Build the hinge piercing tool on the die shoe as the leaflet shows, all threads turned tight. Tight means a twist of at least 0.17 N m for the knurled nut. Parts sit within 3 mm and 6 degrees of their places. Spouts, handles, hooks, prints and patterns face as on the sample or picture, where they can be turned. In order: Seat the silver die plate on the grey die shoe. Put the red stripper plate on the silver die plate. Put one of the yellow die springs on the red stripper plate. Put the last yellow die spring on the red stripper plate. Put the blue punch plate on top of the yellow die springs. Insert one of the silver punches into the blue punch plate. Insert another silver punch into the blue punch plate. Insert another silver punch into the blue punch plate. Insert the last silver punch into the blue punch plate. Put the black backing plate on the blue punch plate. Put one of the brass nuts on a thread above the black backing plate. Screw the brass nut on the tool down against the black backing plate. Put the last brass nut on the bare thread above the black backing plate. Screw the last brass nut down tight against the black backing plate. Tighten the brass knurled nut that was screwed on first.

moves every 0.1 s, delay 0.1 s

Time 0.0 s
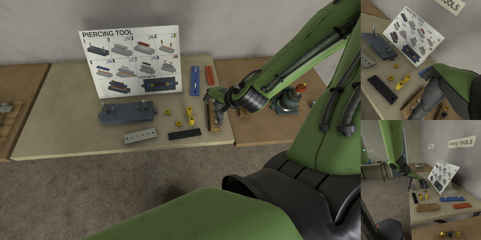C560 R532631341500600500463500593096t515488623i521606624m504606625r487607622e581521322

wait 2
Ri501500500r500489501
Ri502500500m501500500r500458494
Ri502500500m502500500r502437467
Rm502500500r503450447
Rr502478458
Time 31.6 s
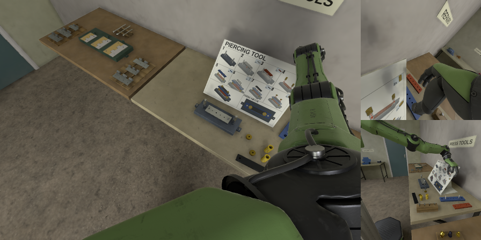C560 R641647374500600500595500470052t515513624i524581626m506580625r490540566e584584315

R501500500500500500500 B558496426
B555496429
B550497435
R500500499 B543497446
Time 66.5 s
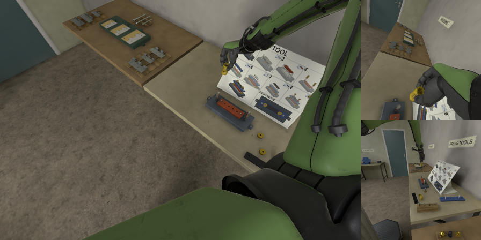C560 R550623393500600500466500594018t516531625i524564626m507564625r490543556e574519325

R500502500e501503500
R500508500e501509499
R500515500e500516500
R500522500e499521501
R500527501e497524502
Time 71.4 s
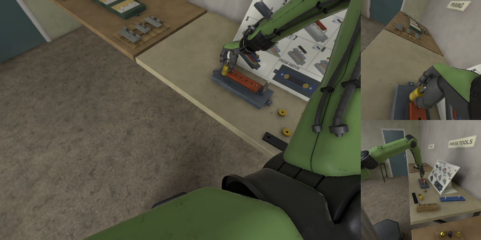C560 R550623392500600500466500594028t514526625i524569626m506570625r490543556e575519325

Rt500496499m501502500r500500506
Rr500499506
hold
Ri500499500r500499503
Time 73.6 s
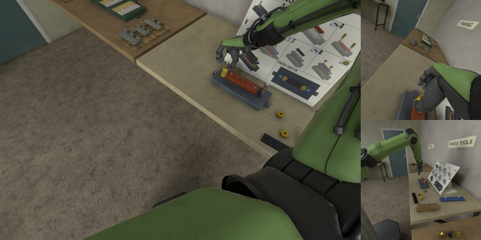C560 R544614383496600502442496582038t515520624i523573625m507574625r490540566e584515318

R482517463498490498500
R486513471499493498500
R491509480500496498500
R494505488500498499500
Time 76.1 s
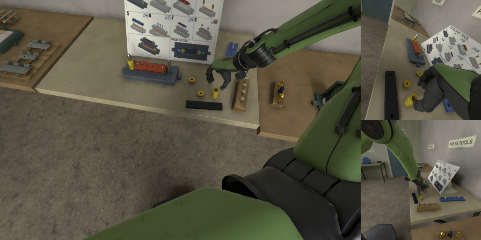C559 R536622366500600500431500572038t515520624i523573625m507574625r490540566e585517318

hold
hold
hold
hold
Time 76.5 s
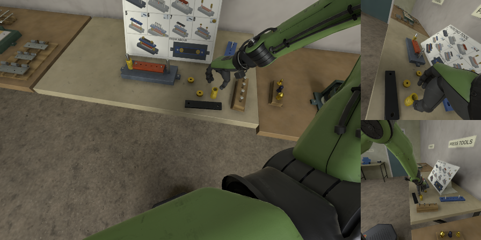C560 R536622366500600500431500572038t515520624i523573625m507574625r490540566e585516317

R501500500500499500500
R502501500
hold
hold
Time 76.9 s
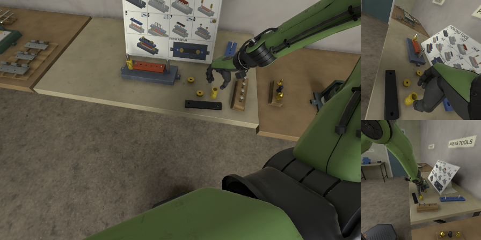C560 R536622366500600500430500572038t515520624i523573625m507574625r490540566e586517317

hold
hold
R500502500
R500509500e500509500
R500517500e499517500
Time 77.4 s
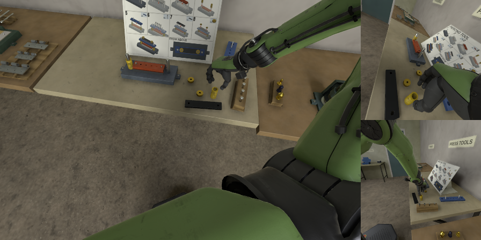C560 R537622366500600500430500572038t515520624i523573625m507574625r490540566e586517317

R499522500e499521501
R499520501e499520500
R499513500e500514500
hold
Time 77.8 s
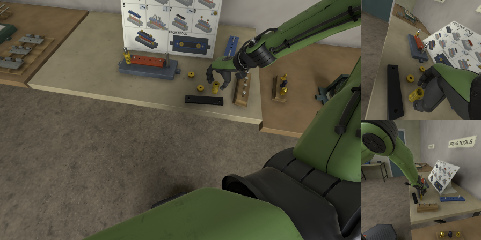C560 R536622366500600500430500572038t515520624i523573625m507574625r490540566e586516317

R500500499
hold
hold
Rt500502500i500498500m500497500
Rt500505500i500496500m500495500
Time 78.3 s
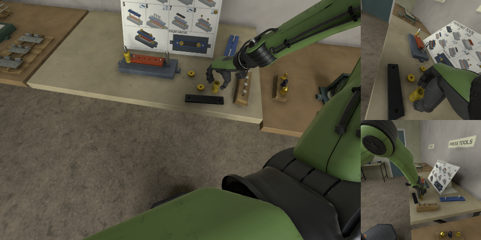C560 R536622366500600500430500572038t515520624i523573625m507573625r490540566e586517317

Ri500496500m500495500
Rt500504500i500496500m500495500
Rt500503500i500496500m500495500
Rt500503500i500496500m500495500
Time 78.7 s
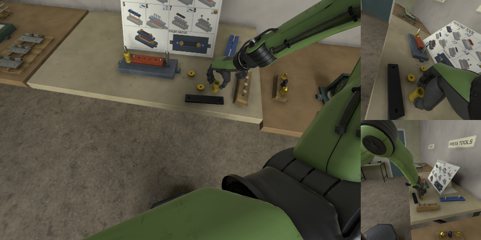C560 R536622366500600500430500572028t515525624i523568625m507567625r490540566e586517317

Rt500504500i500496500m500495500
Rt500504500i500496500m500494500
Rt500499500i500496500m500499500
Ri500495500
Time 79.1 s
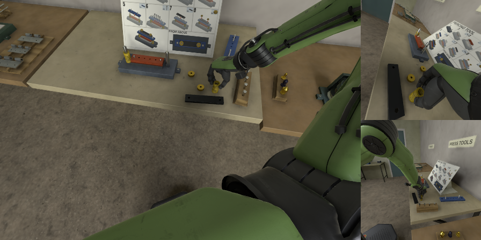C560 R536622366500600500430500572021t515527625i524564625m507563626r490540566e586517317

Rt500505499i500499500m500497499
Rt501511498i500499499m500495498r500500498
Rt501509498i500500499r500500497
Rt501509498i499498499
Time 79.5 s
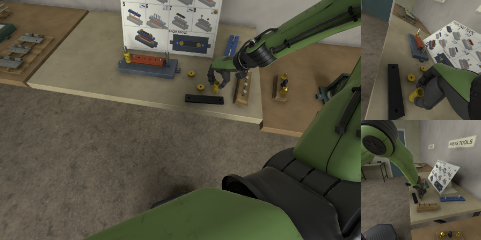C560 R536622366500600500430500572019t515528624i524563625m507562626r490540565e586517317

Ri499497499m499495498r500500497
Ri499496499r500500497
Rt500508498
Rr500501497
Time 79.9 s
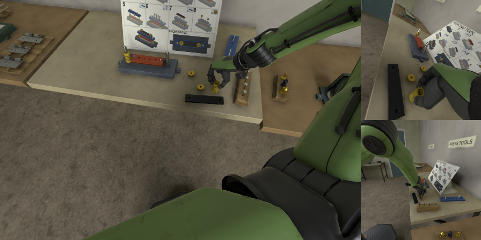C560 R536622366500600500430500572019t516528624i523563625m506562625r490540560e586517317

R500497500i500497499
R500491500e500491500
R500484500t499507498r500501498e500484500
R500477500e501479499
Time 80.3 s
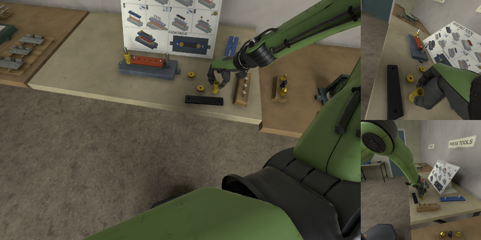C560 R536622366500600500430500572019t516529624i524563625m506562625r490541558e586518317

R500471500t499509498m500494498r500501498e502477498
R500471499t500510498i499496499r500501499e502476498
R501473499t500511498e501477499
R501474499t500511497m500493497e501477499
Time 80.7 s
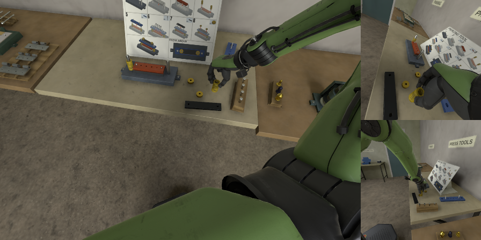C560 R536621367499600500430499571018t515529624i524563625m506562626r490543556e586518317

R501475499e500477500
R501476498e500478500
R501476498e500478500
R501476498e500477500
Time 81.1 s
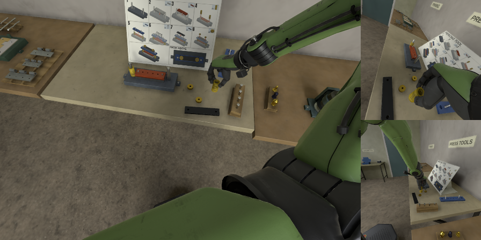C560 R536621367499600500430499571018t515529624i524563625m506562626r490543556e587517317

R501478499e499478501
R501483499e497480502
R500491499
hold
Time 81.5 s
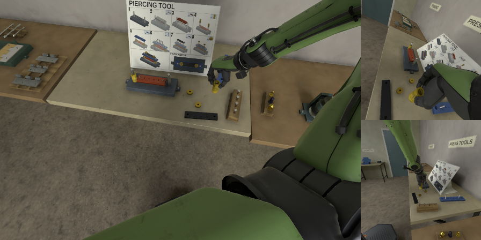C560 R536622366500600500430500572018t515529624i524563625m506562626r490543556e586518317

hold
R500499501
hold
hold
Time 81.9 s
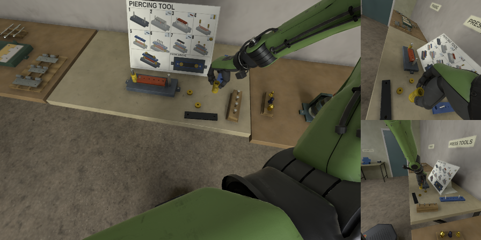C560 R536622366500600500430500572018t515529624i524563625m506562626r490543556e586517317

B505500502
B515500505
B529500510
B542501516
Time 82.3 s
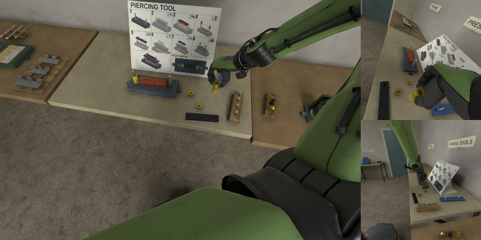C559 R536621367499600501430499572018t515529624i524563625m506562626r490543556e585517319

B552501520
B559501521
B563501522
B563501523
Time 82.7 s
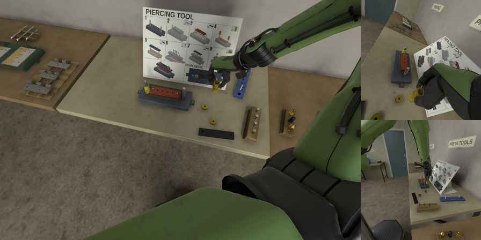C560 R536622366500600500430500572018t515529624i524563625m506562626r490543556e588517313

B559501521
B552501519
B542501515
B531501510
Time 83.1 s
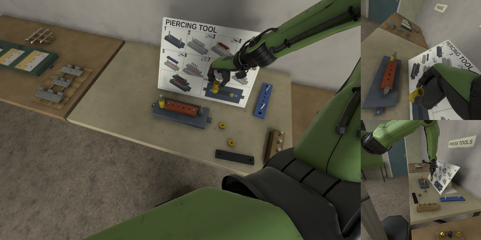C560 R537622366500600500430500572018t515529624i524563625m506562626r490543556e586517316

B517500505
hold
hold
hold
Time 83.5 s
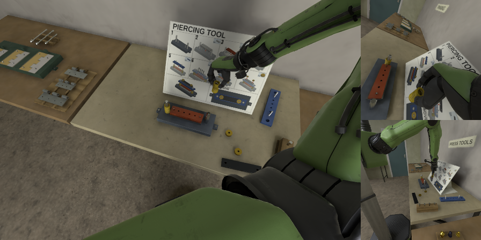C560 R536622366500600500430500572018t515529624i524563625m506562626r490543556e586517317

hold
hold
R497502497500498500500
R495502489500496499500
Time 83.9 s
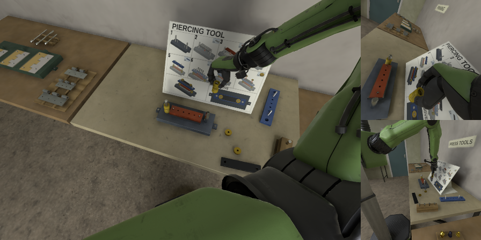C560 R536622366500600500430500571018t515529624i524563625m506562626r490543556e586517317

R493503480500494499500
R490504474500491500500
R488506469500489500500
R487507466499488500500
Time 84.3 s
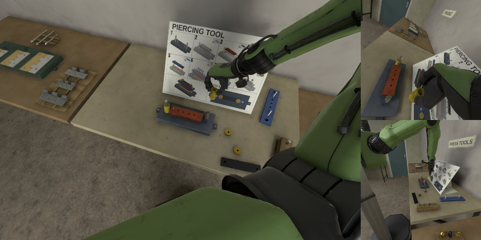C560 R532624356500600500421500562018t515529624i524563625m506562626r490543556e588518316

R489506468499489501500
R491504475500491501500
R494502483500494500500
R497501490500496500500
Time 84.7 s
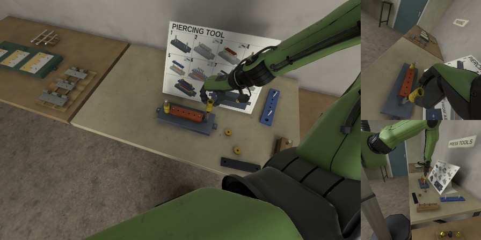C560 R529626346500600500414500551018t515529624i524563625m506562626r490543556e591520315

R499501496
hold
hold
R499500500
hold
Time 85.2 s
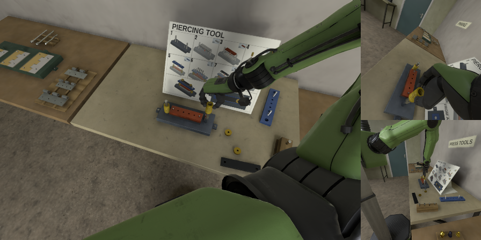C560 R528627344500600500413500549018t515529624i524563625m506562626r490543556e591521315

R499504500e499504500
R500511500e500511500
R500520500e500519500
R500526500t499510497e499523501
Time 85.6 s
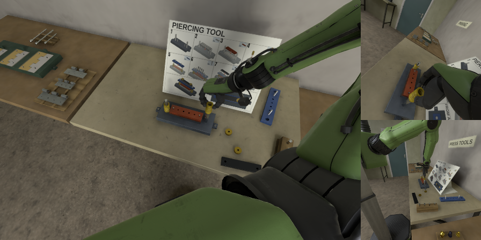C560 R528627344500600500413500549018t515529624i524563625m506562626r490543556e591521315

R499528500e499524501
R498526501e499523501
R498526501e499523501
R498525501e500522500
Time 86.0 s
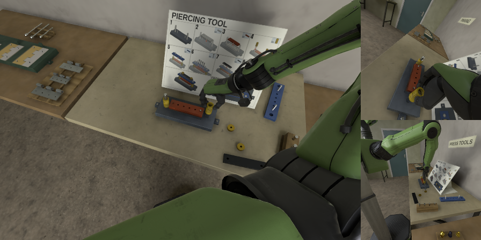C560 R529627343500600500413500550018t515529624i524563625m506562626r490543556e591521315

R498520501e500521500
R498512501e500514499
hold
hold
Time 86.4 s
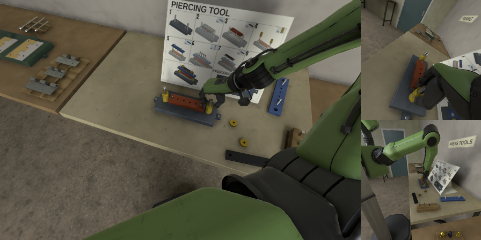C560 R528626344500600500413500549018t514529624i524562625m506562625r490543556e591521315

hold
R500501500
hold
Rt500505499i500498500m500496499
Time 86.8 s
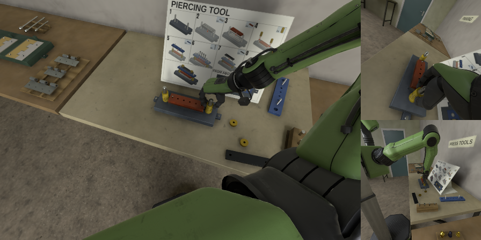C560 R528626344500600500413500549018t514528624i524562625m506562625r490543556e591521315

Rt500499500i500499500m500499500
R499500500t500498500i500502500m500501500
Rt500498500i500503500m500503500
Rt500497500i500505500m500505500
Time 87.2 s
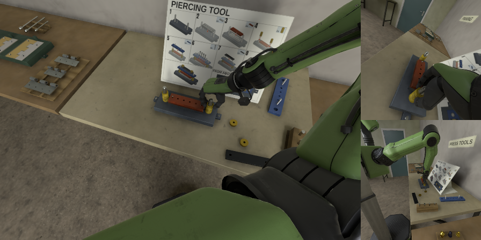C560 R528626344500600500413500549022t514526624i524563625m506562626r490543556e591521315

Rt500494500i500507500m500510500r500499502
Rt501495500i500507500r500499505
Rt501498500r500499505
Rr500499506
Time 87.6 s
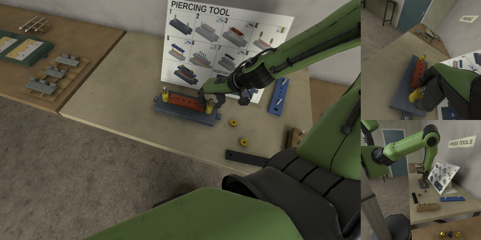C560 R528626344500600500413500549034t514521624i524570625m506571626r490542558e591521315

R500499500500499501500t500493500i500508500m500507499r500499505
R499497501499496502500t500487500i500516500m500513500r500499504
R499494502498493503500i500518500m500511500
R499491503497490503500i500510500
